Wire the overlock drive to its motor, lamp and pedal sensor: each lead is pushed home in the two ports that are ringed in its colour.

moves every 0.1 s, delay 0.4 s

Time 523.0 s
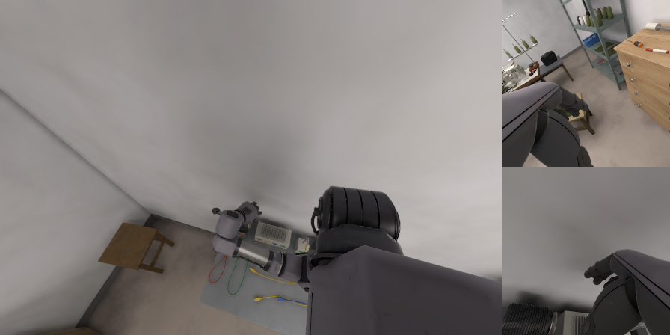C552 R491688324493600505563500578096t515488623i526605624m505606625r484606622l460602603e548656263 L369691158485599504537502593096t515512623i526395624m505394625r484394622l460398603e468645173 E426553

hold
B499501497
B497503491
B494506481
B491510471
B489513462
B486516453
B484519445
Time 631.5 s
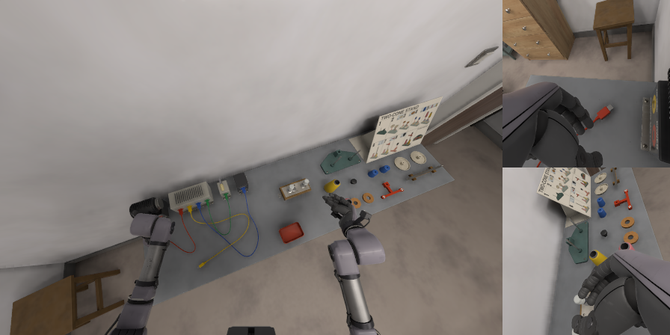C565 R576663292447543573581553527022t515528624i522566625m505565625r489540566l473538559e575643169 L393710266505594534546467583032t515477624i523430625m505429625r489460566l473462559e418648191 E500565

L498509499
hold
hold
hold
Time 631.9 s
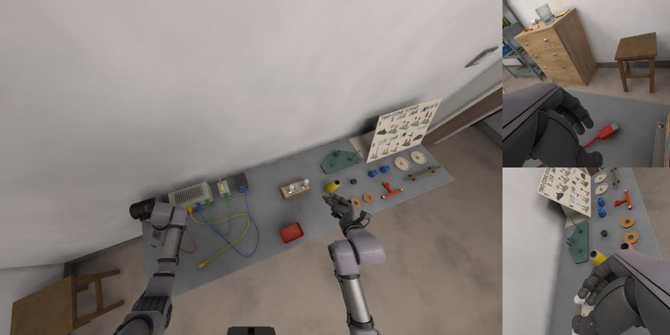C565 R576663292447543573581553527022t515528624i522566625m505565625r489540566l473538559e575643169 L389718264484598511540496592032t515477624i523430625m505429625r489460566l473462559e428652206 E500565

hold
L494505496
L488511492500501500500
L486517490
L489519492
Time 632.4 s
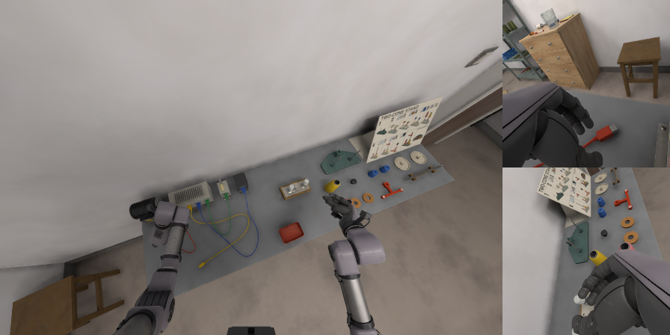C565 R576663292447543573581553527022t515528624i522566625m505565625r489540566l473538559e575643169 L389720264481598509539499592032t515477624i523430625m505429625r489460566l473462559e429652208 E500565

L494518496
L498515500
L501509500
L501503500
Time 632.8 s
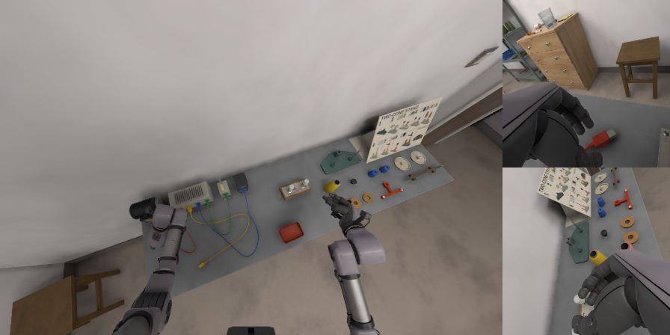C565 R576663292447543573580553527022t515528624i522566625m505565625r489540566l473538559e575643169 L385724261482598509540499592032t515477624i523430625m505429625r489460566l473462559e426652207 E500565

L501502500
Lm500499501
Lt500499500i500501500m500500501
Lt500495500i500504500m500503501
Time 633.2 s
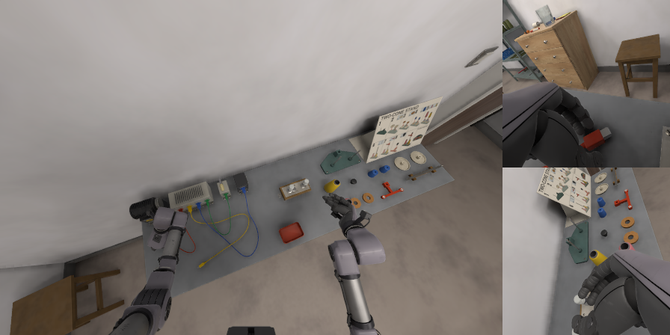C565 R576663292447543573580553527022t515528624i522566625m505565625r489540566l473538559e575643169 L383730260481598509540499592032t515477624i523430625m505430624r489460566l473462559e426652209 E500565

L501502500500501500500t500496500
Lt500496500i500504500m500503501
Lt500497500i500504500m500504501
Lt500497500i500504500
L502502501t500497500i500504500m500504500
Lt500497500i500504500m500504500
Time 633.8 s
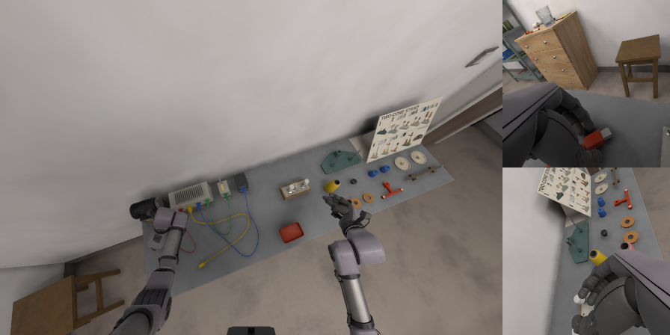C565 R576663292447543573580553527022t515528624i522566625m505565625r489540566l473538559e575643169 L383730260481598508540500591027t515474624i522433625m505432625r489460566l473462559e426652209 E500565

Lt500497500i500504500m500504500
Lt499497500i500504500
Lt500502500i500499500m500504501
hold
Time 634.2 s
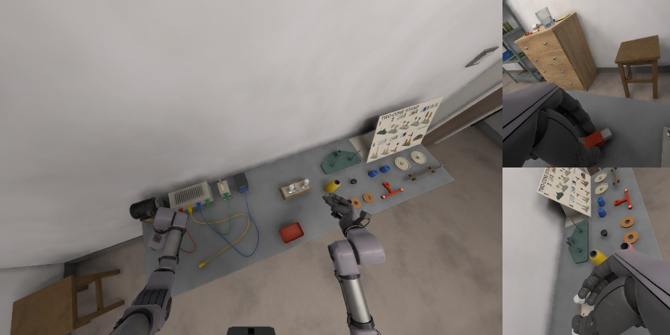C565 R576663292447543573580553527022t515528624i522566625m505565625r489540566l473538559e575643169 L383730260481598508541500591020t515470624i522437625m505434625r489460566l473462559e426652209 E500565

Lm500504501
Lm500504500
Lm500504500
Lm500504500
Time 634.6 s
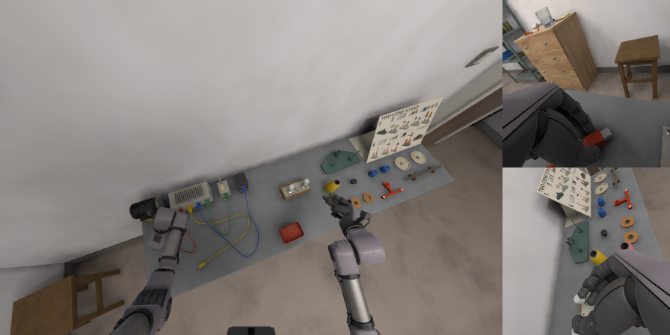C565 R576663292447543573580553527022t515528624i522566625m505565625r489540566l473538559e575643169 L383730260481598508541500591016t515469624i522439626m505438625r489460566l473462559e427652209 E500565

Lt500493498i500503499m500502499
L501500501t501478493i499510496m500507496r500500498l500500498
L502492500501502500500t503466486i499517494m500513493r500500497
L501481500501506500500t504466484i499517493m500516491l500500497
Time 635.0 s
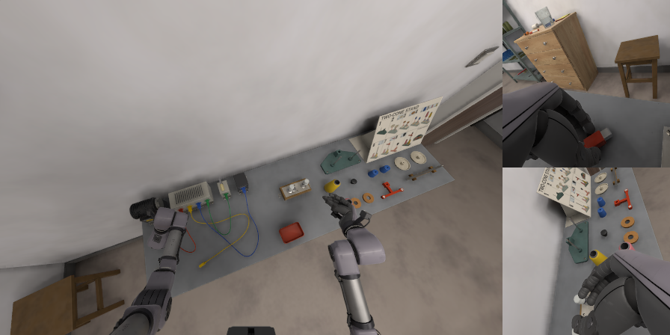C565 R576663292447543573580553527022t515528624i522566625m505565625r489540566l473538559e575643169 L383730260481598508541500591017t515471624i522438625m505441625r489460566l473462559e426652209 E500565

L501470499501512501500t503474489i499513495m500514493r500500497
L501464500502518502500t503476491m500513494r500500497l500500498
L504473500502524502500t504473489i499515495m500515493l500500498
L506486500502529503500t504469486i499516494m500516492r500500497l500500498
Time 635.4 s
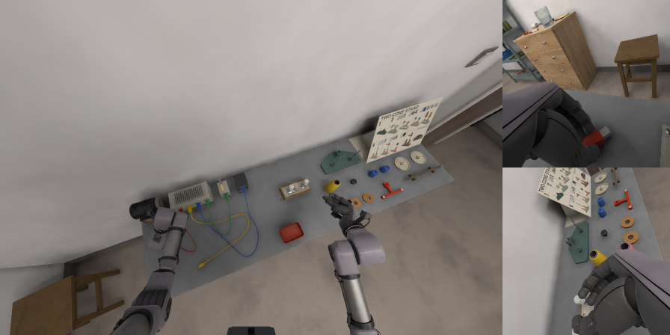C565 R576663292447543573581553527022t515528624i522566625m505565625r489540566l473538559e575643169 L383729260482598509542499591012t515467623i522440624m505442624r489460564l473462558e426652208 E500565

L507497502503532503500t504467485i499517493m500517491l500499498
L506502503503533503500r500499497l500499498
L504506506503530503500l500499498
L502508511503526503500
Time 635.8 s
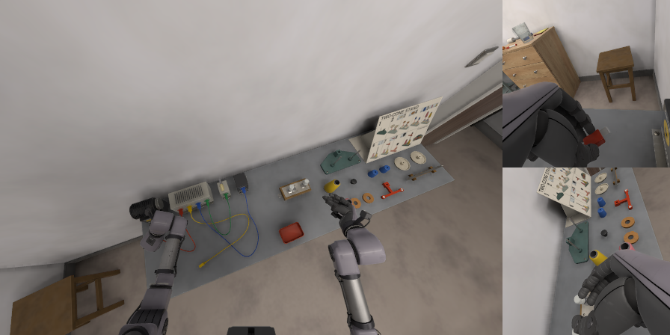C565 R576663292447543573580553527022t515528624i522566625m505565625r489540566l473538559e575643169 L384716260483597516563498578011t515467624i522440625m505442624r489460561l473462555e426651195 E500565

L498510514502518502500r500499499l500499498
L496509513501510501500
L496505509501504500500t504470487i499515494m500516492r500499499l500499499
Lt504474489i499513495m500514493r500499499
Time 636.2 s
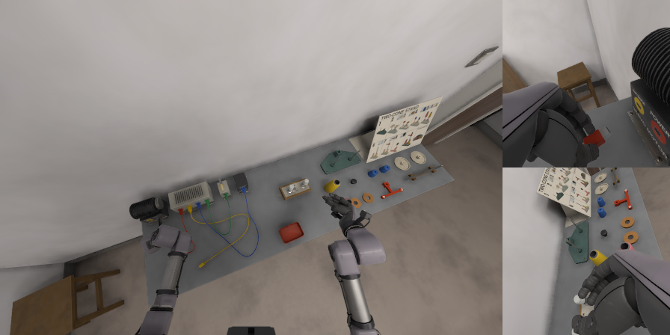C565 R576663292447543573580553527022t515528624i522566625m505565625r489540566l473538559e575643169 L387716262488596526591500542011t515467624i522440625m505442625r488459558l473461553e429649183 E500565

Lt504478491i499511496m500512494r500499499
hold
L500500502t503477491
L498500507497501499500
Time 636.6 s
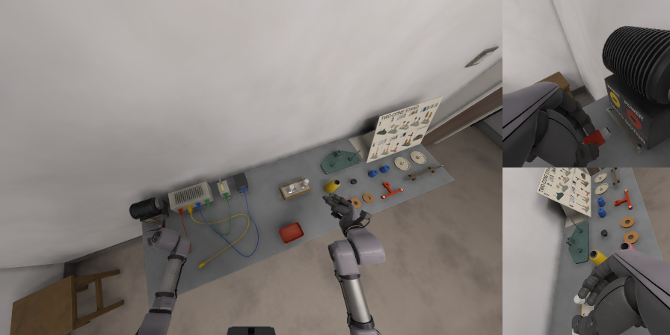C565 R576663292447543573581553527022t515528624i522566625m505565625r489540566l473538559e575643169 L386720267492595529597501525011t515467624i522440625m505442625r488458557l472460551e428649183 E500565

L496500512495501498500
L494500517493501498500
L494500518493501498500
L495500515495501498500
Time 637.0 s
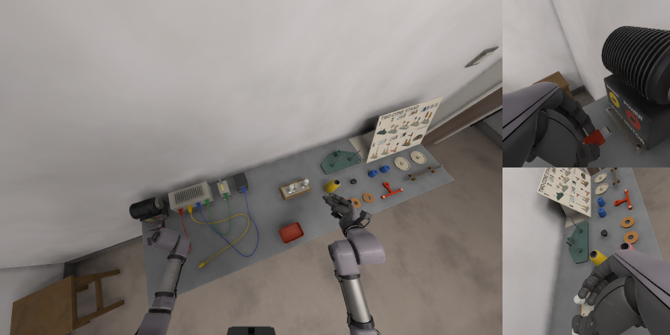C565 R576663292447543573580553527022t515528624i522566625m505565625r489540566l473538559e575643169 L386720267492595530597500525011t516467624i522440625m505442624r488457556l472460551e428649183 E500565

L497500510
L498500505
hold
hold
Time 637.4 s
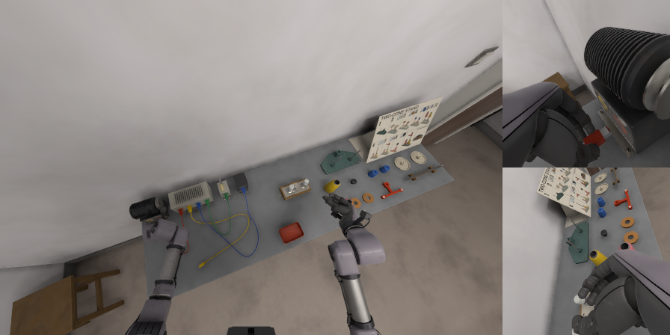C565 R576663292447543573581553527022t515528624i522566625m505565625r489540566l473538559e575643169 L384720273495598521597500523011t516467624i522440625m505442624r488457556l472460551e426651192 E500565

hold
L499500502500501500500
L498500504500502500500
L498500506
